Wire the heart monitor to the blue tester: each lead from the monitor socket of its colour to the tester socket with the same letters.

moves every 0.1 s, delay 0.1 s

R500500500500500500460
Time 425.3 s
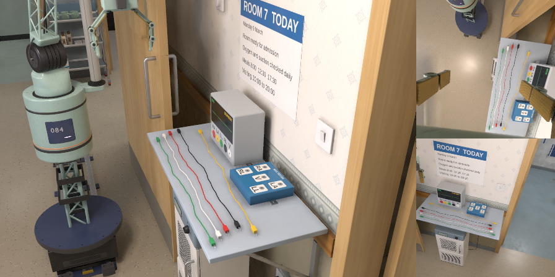C527 R419612635500600500595500532176e338485710

R503506502501501500460
R508514504501502500460
R516526507504504499460
R521537511507508499460
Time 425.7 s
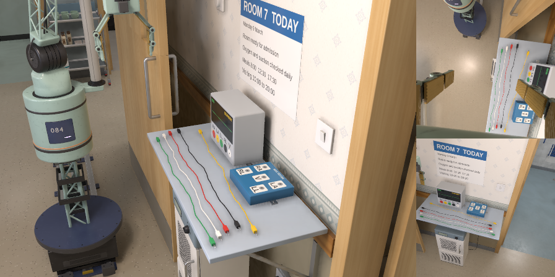C527 R423618637500600503596499529148e342486707

R525544510511513498460
R526546512513516498460
R526546512514517497460
R527547513515517497460
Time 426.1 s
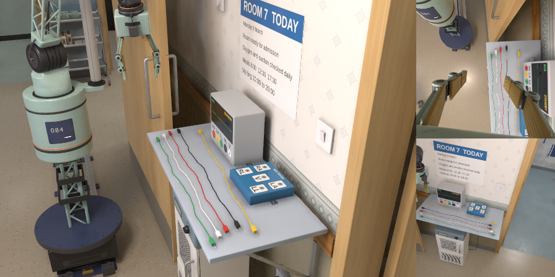C527 R434638643504598520600495506090e356493693

R527547512516517497460
R527547511516518497460
R526547511515518497462
R526547511515518498500
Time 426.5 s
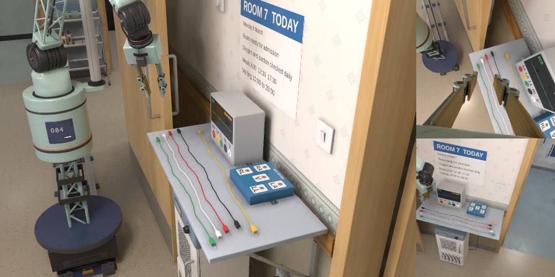C527 R444656648511592538598495482039e367502681

R526546512514516498500
R525543513511513498500
R520535513507510498500
R515525510504506498500
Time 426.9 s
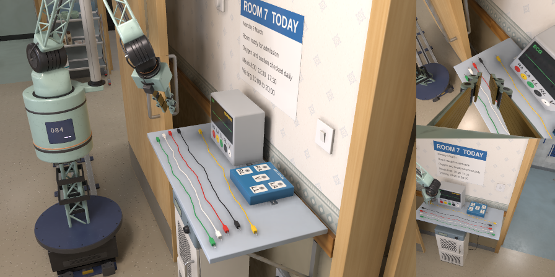C527 R456677654521583552592501460023e383518664

R509513506501503498500
hold
R500500501
hold
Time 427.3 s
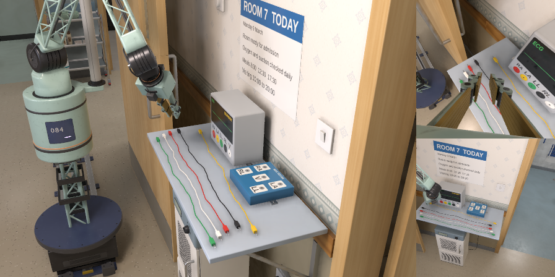C527 R458681656524582552591500458023e385520663

hold
hold
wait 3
R505507506501499500500
R509514513503497499500
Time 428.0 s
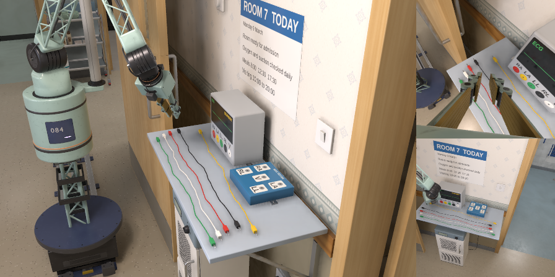C527 R458681656524582552591500458023e385519663

R512524519506493499500
R512528524510488498500
R519529527513486497500
R526526527515486496500
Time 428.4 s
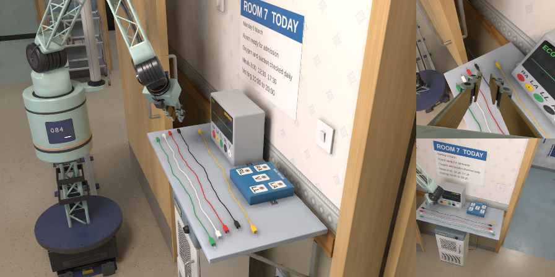C527 R464692665517575563596502471023e400535657

R532521526515488496500
R537519526515489496500
R535519525514490496500
R530521522513492496500
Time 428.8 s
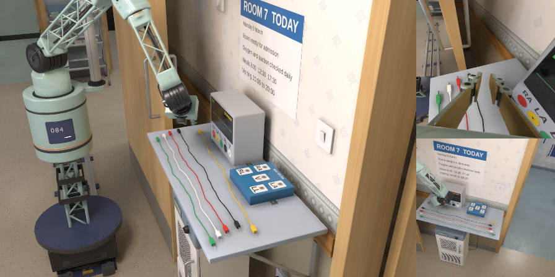C527 R476700676507562579599503489023e415553653

R520519517509496497500
R511516512505499498500
R504508506
R502503501501502498500
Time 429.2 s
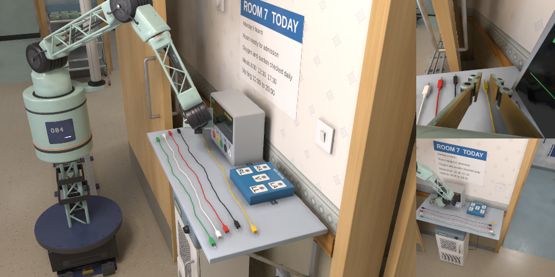C527 R486709684499550586600501500023e428573652

hold
hold
hold
hold
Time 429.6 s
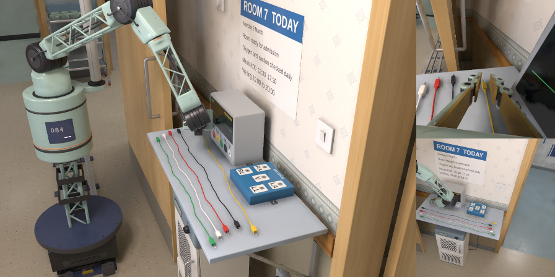C527 R486709684501550587600500499023e427572652

hold
R500510502
R500518502
R501517502
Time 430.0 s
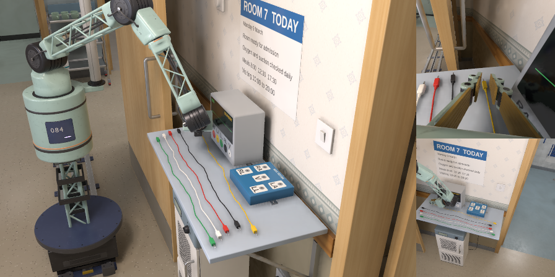C527 R486712684501550587600500499023e428573652

R500509500
R500505500
hold
hold
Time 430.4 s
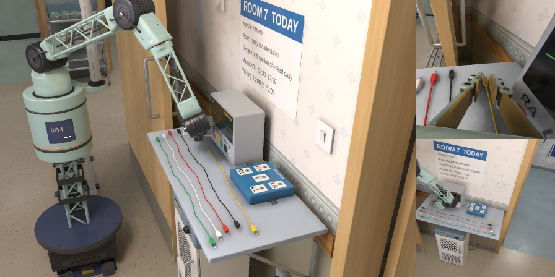C527 R486716684501550587600500498023e429577651

hold
R500500500500500501477
hold
R500500500500500500500
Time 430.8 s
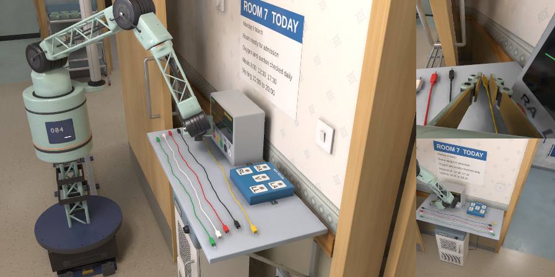C527 R486716684501550587600501498015e429577651

hold
hold
hold
R498495498500502500500
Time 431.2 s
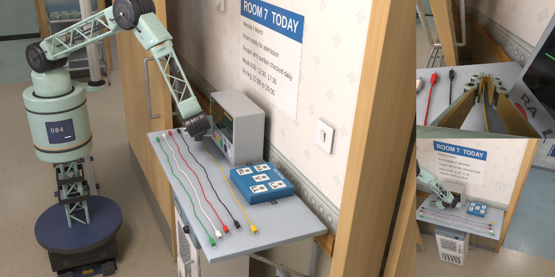C527 R486716684501550587600500498012e429577651

R494488496500505501500
R485484493500510502500
R476487491501516503500
R471490490501522503500
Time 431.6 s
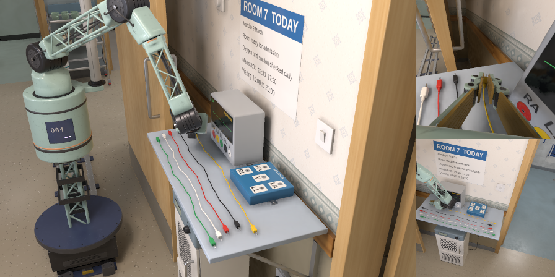C527 R482711682510550586599502487012e424571649

R470494489501524503500
R475496485500525504500
R485497480500526503500
R497497475499526502500
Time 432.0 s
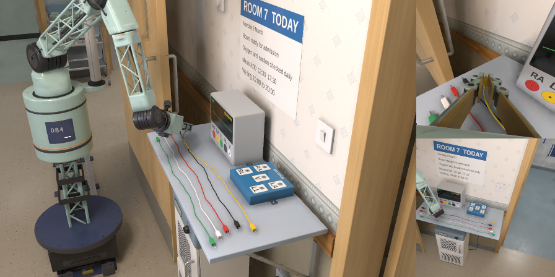C527 R470708675545549574583506445012e404555640

R508498469499525501500
R517499466498524500500
R525500463497524498500
R530499465496524497500
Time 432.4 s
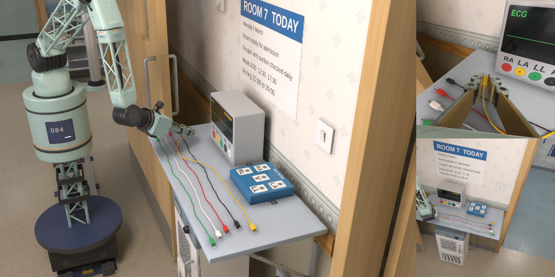C527 R477708661569550552558505419012e399551638

R532499468496523498500
R531499476497519498500
R527499488498512499500
R520500496498507499500
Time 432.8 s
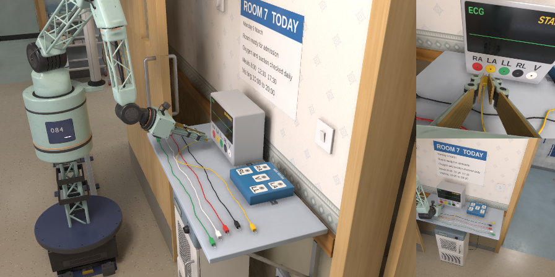C527 R489708650581550531535502406012e403550642

hold
R502499501
hold
hold
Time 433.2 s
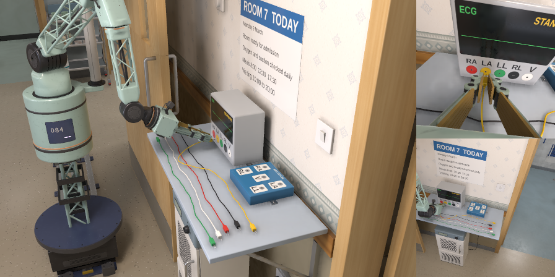C527 R492708650582550528532500405012e404550644

hold
hold
hold
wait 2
R504500501500499500500
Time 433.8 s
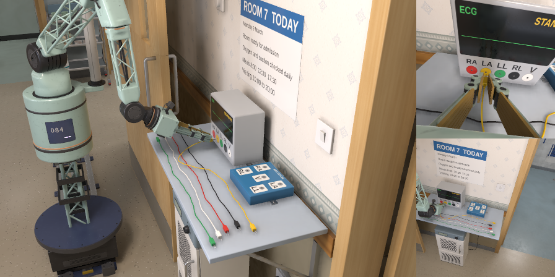C527 R492708650582550528533500405012e404550644

R507500502500497501500
R508500503
R507499502
R509500503
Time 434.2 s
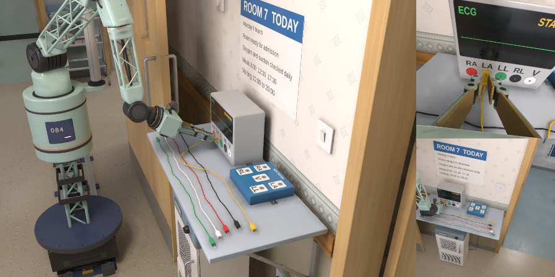C527 R495707651581551531535501407012e405550645

R511500503
R512500504
R512500504
R509500503
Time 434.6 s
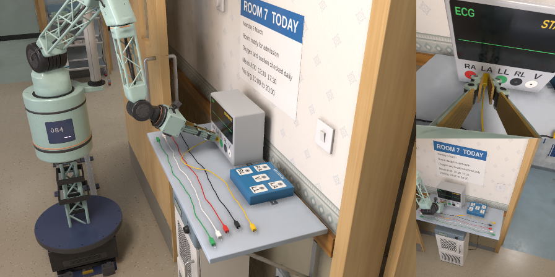C527 R497707652580552530535501406012e407550648

hold
hold
R504500500
R500500499
R499500500500500498500
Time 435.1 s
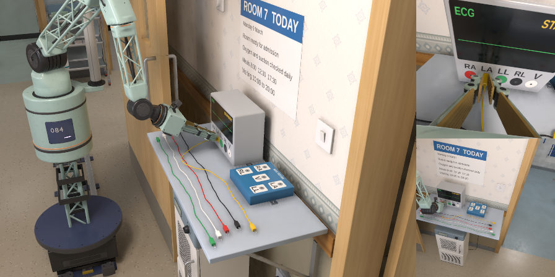C527 R497707652580552530535501406012e407550647

hold
hold
hold
R500500500500500500510
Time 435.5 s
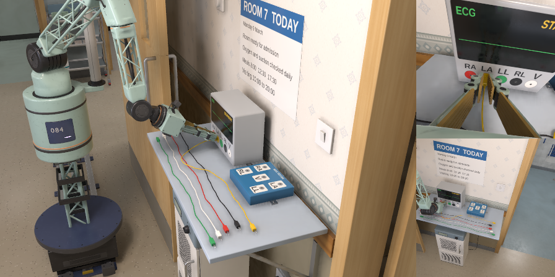C527 R497707652580551530535500406012e407550647

R500500500500500499509
hold
hold
hold
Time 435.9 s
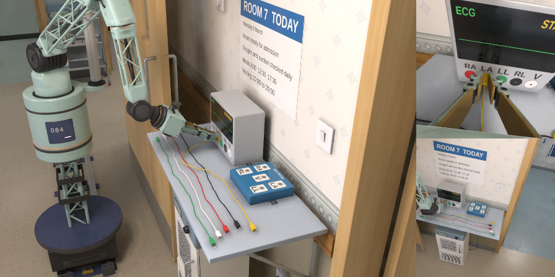C527 R497707652581551530535500406020e407551647

hold
hold
hold
R492492497
R483484496500499500500
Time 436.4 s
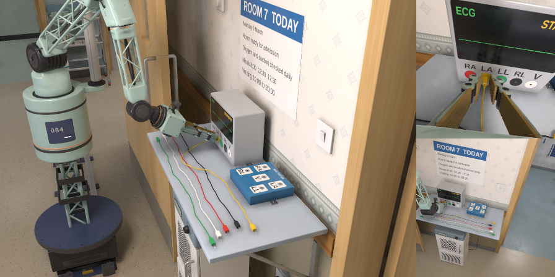C527 R496706652581550530535500406021e406549646

R476480502499491501500
R475483510498483502500
R478492517498476502500
R483500523498472502500
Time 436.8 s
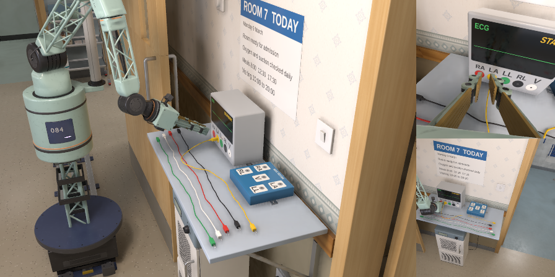C527 R486699655572553545554498416021e398543645

R488507526498470502500
R488507527498470502500
R487508526499470502500
R485507526500469502500
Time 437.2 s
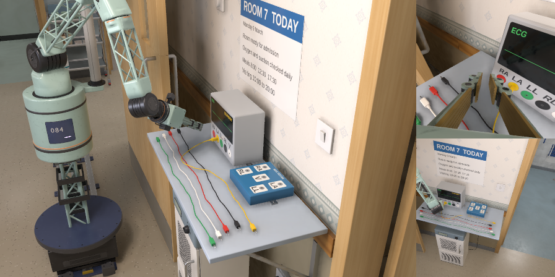C527 R481701665549556566581497442021e402547645

R484506524501469501500
R482505522502470501500
R480504521504470502500
R479504521505470502500
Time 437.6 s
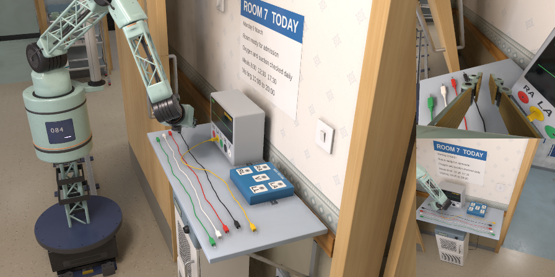C527 R472704676510555583599499489021e414558648

R480506521504471501500
R481508520504473501500
R485511517503480501500
R491513513503487501500
